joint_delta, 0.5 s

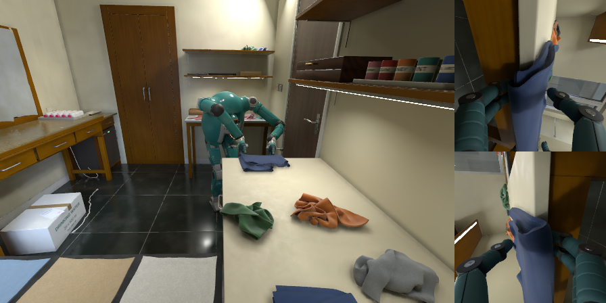R joints 117 31 -124 108 -155 98 147, 591 -119 810, 90 -30 -30, -28 11 -95, 55, tips 0 -37 145, 12 35 147, -12 35 147. L joints 62 48 -53 94 -9 -21 -108, 666 64 799, 80 -54 -26, 23 -11 97, 54, tips 0 36 145, 12 -35 146, -12 -35 146. Torso joints 396. Base. Camera 1731 -801 1347, -84 41 -36, 43 90 1

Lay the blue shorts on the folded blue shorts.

R503502502505502503499484t500509500i500496500m500491500 L501507499511504495501483t500491500i500509500m500509500 B500500500
